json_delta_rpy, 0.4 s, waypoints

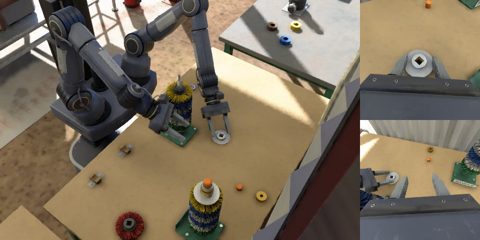R 549 -130 949, 73 31 -61, 39 -92 0, 55. L 592 83 750, 64 -49 -59, -60 -80 0, 55. Base. Camera 971 -731 1894, -37 52 -77, 81 59 0

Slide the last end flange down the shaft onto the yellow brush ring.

{"right": {"position": {"x": -0.3, "y": 0.0, "z": 0.2}}, "left": {"position": {"x": 3.6, "y": -1.6, "z": -9.0}, "rotation": {"roll": 0.0, "pitch": -0.1, "yaw": 0.1}}}
